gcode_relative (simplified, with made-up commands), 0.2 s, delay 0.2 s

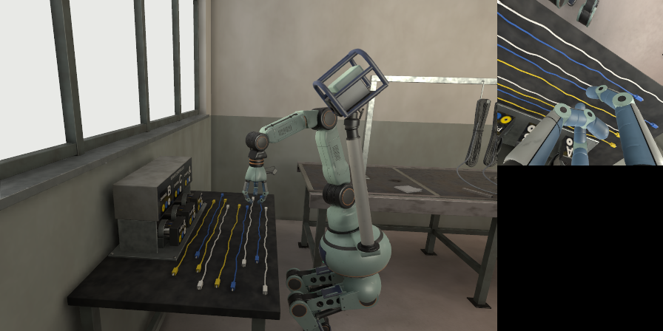R 377 199 150, 0 -1 -100, 0 100 -1, 29, tips 0 28 101, 17 10 147, -17 10 147. Base. Camera 343 1421 599, 5 -97 -24, -100 -6 3

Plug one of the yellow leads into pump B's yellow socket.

G91 G1 X26.6 Y-34.3 Z-8.8 A-2.5 B0.0 C-0.1 S27.7
